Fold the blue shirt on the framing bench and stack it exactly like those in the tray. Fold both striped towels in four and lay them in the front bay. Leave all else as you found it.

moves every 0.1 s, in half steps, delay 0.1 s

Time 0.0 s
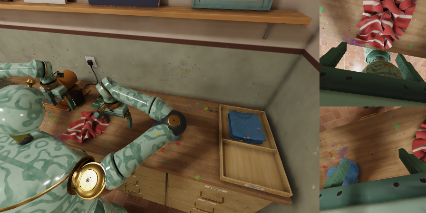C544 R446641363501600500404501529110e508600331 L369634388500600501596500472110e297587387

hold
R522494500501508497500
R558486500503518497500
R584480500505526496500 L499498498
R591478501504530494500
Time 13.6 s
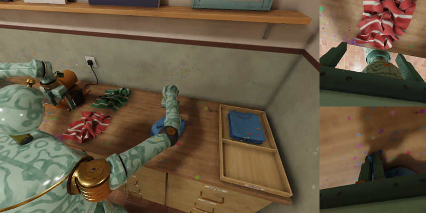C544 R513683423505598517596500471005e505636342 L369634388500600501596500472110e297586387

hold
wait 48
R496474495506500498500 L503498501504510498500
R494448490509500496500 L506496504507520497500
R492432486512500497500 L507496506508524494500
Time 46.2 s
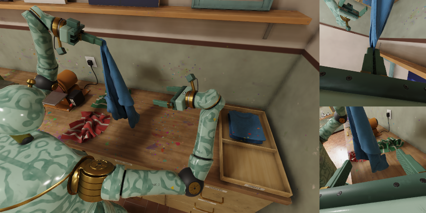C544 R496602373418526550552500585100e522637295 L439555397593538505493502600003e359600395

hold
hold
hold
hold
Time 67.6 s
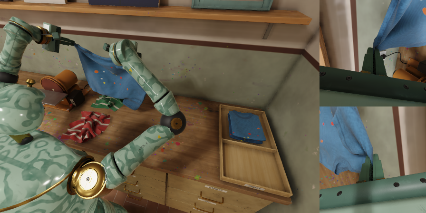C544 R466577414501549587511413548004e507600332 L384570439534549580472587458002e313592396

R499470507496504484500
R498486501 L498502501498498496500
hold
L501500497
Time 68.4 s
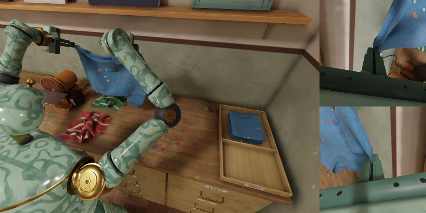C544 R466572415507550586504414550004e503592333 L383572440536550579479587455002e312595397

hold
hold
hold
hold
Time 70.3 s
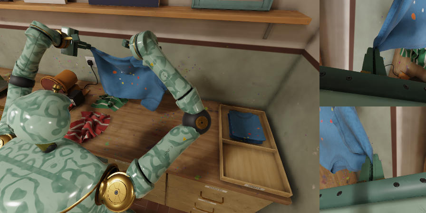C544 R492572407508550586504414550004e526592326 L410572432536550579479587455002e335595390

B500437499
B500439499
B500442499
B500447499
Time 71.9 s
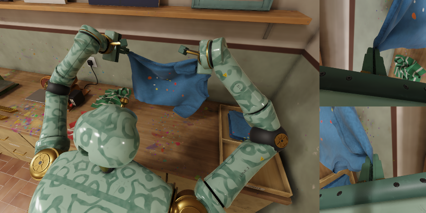C544 R539572393508550586505414550004e575592310 L457572418536550579479587455002e385595376

hold
hold
hold
hold
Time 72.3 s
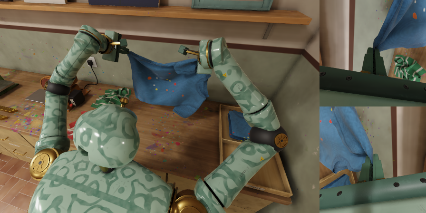C544 R539572393508550586505414550004e575592310 L457572418536550579479587455002e385595376

hold
hold
hold
hold
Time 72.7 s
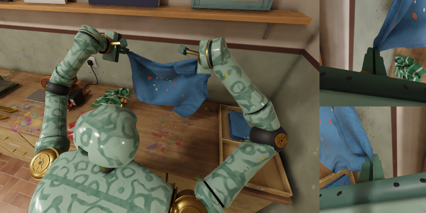C544 R539572393508550586505414550004e575592310 L456572418536550579479587455002e385595376

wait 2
R501504523502504504500 L501502523501498497500
R505508550502506506500 L505508548500494494500
R507514564503508507500 L506512562499492492500
R507514564505510507500 L506512562501494491500
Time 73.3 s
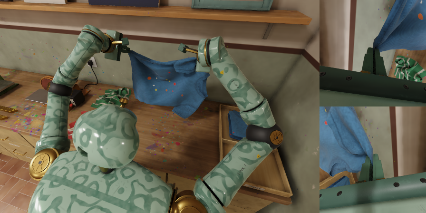C544 R539573398509550586508413550004e574593313 L457573423536549579481587454002e386596377

R507510558505510507500 L507508558501494493500
R507508558505508507500 L505508559501492493500
R506510562506508508500 L507510558501492493500
R506514562505508507500e476502525 L507512560501494493500
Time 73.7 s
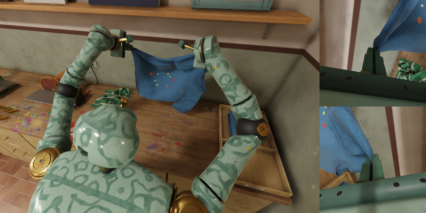C544 R541576412512548587517413546004e569595320 L458576437534548581489588453002e390600379

R506518562504506505500 L506516562
R508522562504502500500 L506522562503498497500
R507528564504500500500 L507528564
R506530562 L508530562504500498500
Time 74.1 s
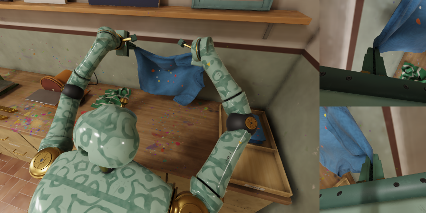C544 R543580426514547587520413544004e564596326 L460580451533546582492588454002e395604381

R506530545 L506530547
R506532526 L504532526
R500538496497500499500 L499538498496500502500
R494544474492500501500 L492542475491500504500
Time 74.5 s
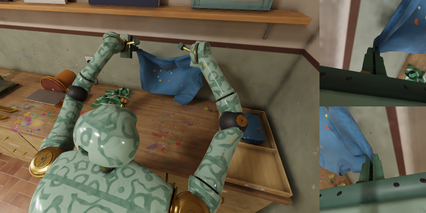C544 R544587435514546588521412543004e560600331 L461588459534546582492589454002e398608382

R489546463488500503500 L489546463489500505500
R488546461488500503500 L488546461488500503500
R487548458487500501500 L488550460486500503500
R486550456487500501500 L486550456487500505500
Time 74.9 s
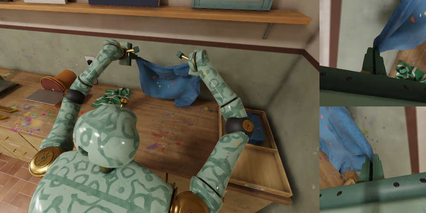C544 R542596429513552584522415549004e565604328 L459596453532551580490585449002e393613383

R485550452486500502500 L485552452487500505500
R485552452486500503500 L485552452487500505500
R487552451486498503500 L485554452487500505500
R487552453486498503500 L487552451487500505500
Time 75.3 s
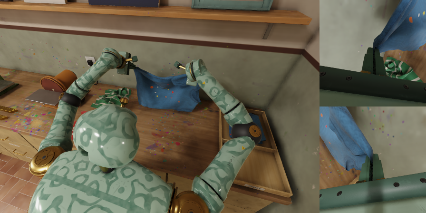C544 R539608418513560579523421557004e571606324 L456608443530560574487580441002e386617382

R487550451486500502500e518518486 L487552451487500505500
R485552452486500502500 L485552452485500506500
R485552452486500502500 L485552454485500506500
R485552452486500502500 L485552454487500505500
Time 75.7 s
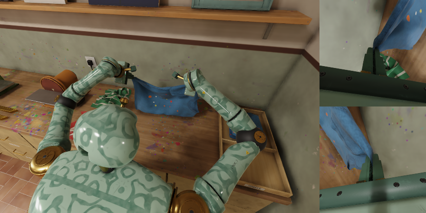C544 R536619409511567573524427564004e575610321 L453619433528567569485574434002e380620381

R486550450486500502500 L484550450485500506500
R485548448484500502500 L483548449483500507500
R485546448482500503500 L485548448483500507500
R483546449482500503500 L485548448483500507500
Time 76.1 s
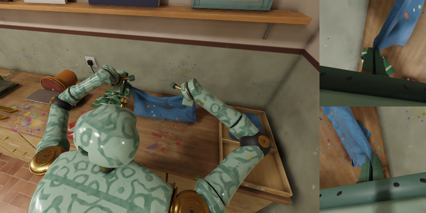C544 R533630399510575566525434571004e578613317 L450630423525574562482566428002e374622379

R483548449482500503500 L483548449482500508500
R485548448482500503500 L483546449482500508500
R485546448482500503500 L486546450484500509500
R485546448480500504500 L485546448484500509500
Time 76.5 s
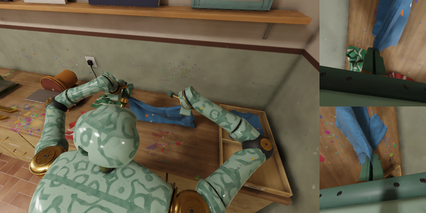C544 R530640388509582556526444578004e580615315 L447640413522582553479556420002e370622377

R483546449482500503500 L485546448483500507500
R482546447482500503500 L483546449482500508500
R483542444479500502500 L482542447480500508500
R485538441477500503500 L483538442478500509500
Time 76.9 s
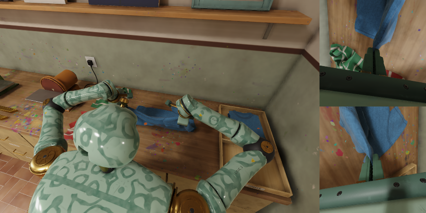C544 R527649377507589545527455585004e581617314 L444650402517589542476545414002e367623376

R483536442476500504500 L483536442478500509500
R483536442476500504500 L483534442478500509500
R483534442476500504500 L483534442478500509500
R482534440476500505500 L482534440478500509500
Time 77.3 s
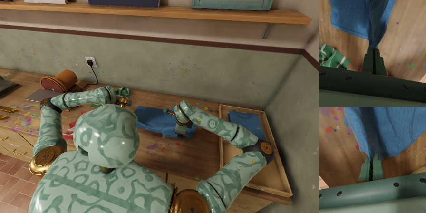C544 R523657366505595530528470591004e582619314 L441657390511595528474530408002e365622375

R482534440476500505500 L482534440478500509500
R483532444477500503500 L484532446480500508500
R487520464486500502500 L490520465487500505500
hold
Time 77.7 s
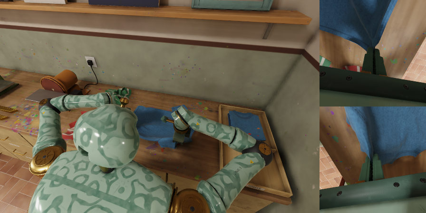C544 R520664354503599515529485595004e582622314 L437664379506599514473515405002e363622374

L498500496
hold
hold
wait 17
R496508480490500502500e502512499 L496510484491500504500
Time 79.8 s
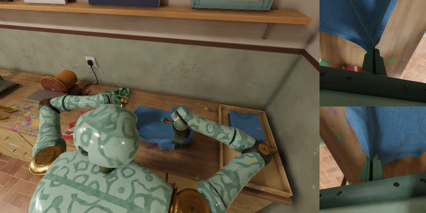C544 R520664354502599514529486595004e582622314 L437665378505599514473515405002e363622374

R492518464480500504500e499520503 L492522469482500508500
R489524457476500505500 L488528460478500509500
R488524455478500505500 L488528460477500507500
R488524455478500505500 L488526460479500507500
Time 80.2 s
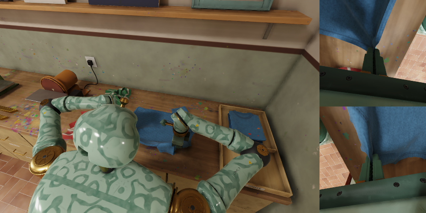C544 R518668348500600503529497596004e582625314 L436669373501600504472504404002e364623374

R488522455478500505500 L488526461479500507500
R489518457479500507500 L489520463482500508500
R490512459483500505500 L488514466483500505500
R490508461483500505500 L490508465483500505500
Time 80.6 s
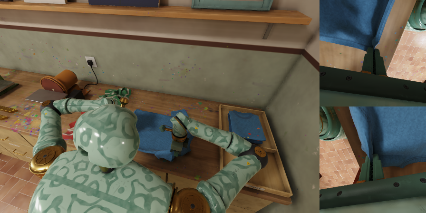C544 R516672339497599489529512595004e582629314 L433674366497599489473489405002e364625374

R488508461484500504500 L490508465483500505500e500514500
R489510463483500505500 L491510467484500504500
R493508466484500504500 L490508470486500503500
R498496484 L494496485
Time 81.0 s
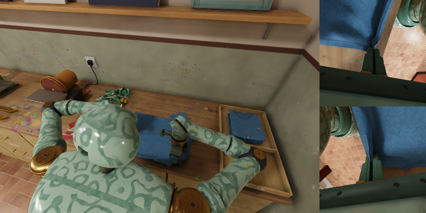C544 R514674332494598479529522593004e582633314 L432676359494598479473478406002e363628374

R501484502500500500500 L501484502
R504478516504500500500 L505478513504502500500
R506478519506500500500 L504478516506502500500
R508478525507500497500 L507478521507500497500
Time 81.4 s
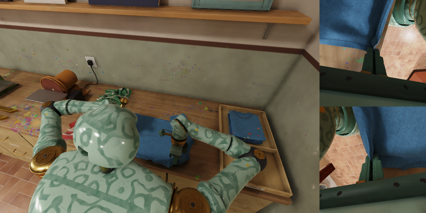C544 R514673330493596475528526592004e582632314 L431675358493596475473474407002e363626374

R510480530507498497500 L509482527507500497500
R511482537509500496500 L508484531509500496500
R513482536510500498500 L510484530510500498500
R513482536510500498500 L510482529510500498500
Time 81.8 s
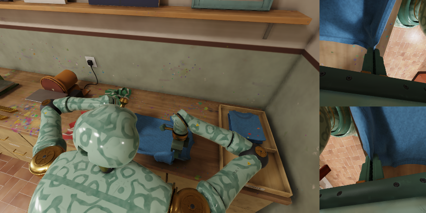C544 R516669336494598479528521594004e582628314 L432671363494598480472479406002e364624375

R513484536509500496500 L510484529510500498500
R511492537507500497500 L508494529507500497500
R511502537506500498500 L508502529506500498500
R512506539506500498500 L510506529504500498500
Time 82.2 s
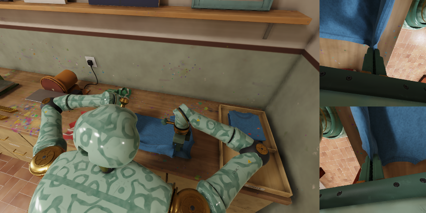C544 R518665345496599486529514595004e581624315 L435668370496599487472487405002e365622375

R513508538506500498500 L510506530506500498500
R513508536506500498500 L510508530506500498500
R512506534 L510506529506500498500
R507504523504500500500 L507504517
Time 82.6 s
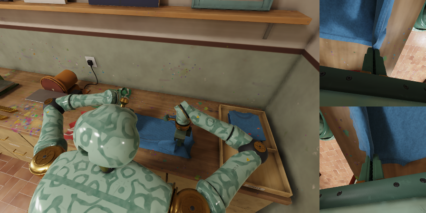C544 R521667353497599490529511595004e580624317 L437669376497599490472490405002e367624376

hold
hold
hold
hold
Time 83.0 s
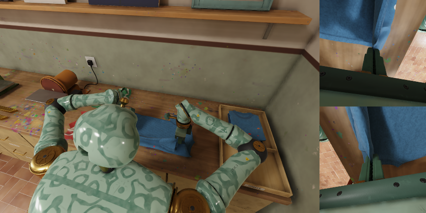C544 R522668356497600492529509595004e580624317 L438670379497600491472491405002e368624377

hold
hold
hold
R504508509497500499500 L499508503498500501500
R508516520494500500500 L500518504496500502500
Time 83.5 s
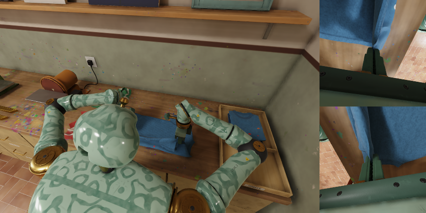C544 R522668356497600491529509595004e580624317 L437670378497600491472491405002e368624377

R511520528493500503500 L500524506494500502500
R511520528494500502500 L500524506494500502500
R509524522496500502500 L502522504494500502500
R507528517496500502500 L502522504496500502500
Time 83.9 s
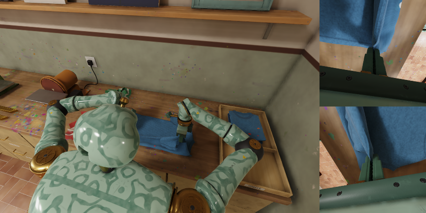C544 R524672361496599486529514595004e578625319 L437675380496599487472487405002e369627377

R508530514496500502500 L500524504496500500500
R508528514496500502510 L500522504496500500500
R504516509498500501508 L499514503
R502504504500500500510
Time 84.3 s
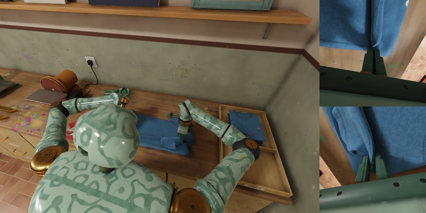C544 R526678365495598483529518594014e577628320 L438680381495599484472483405002e369630377

R500496500
R500494500500500500514
R501482502504500498500
R500466500507500497503
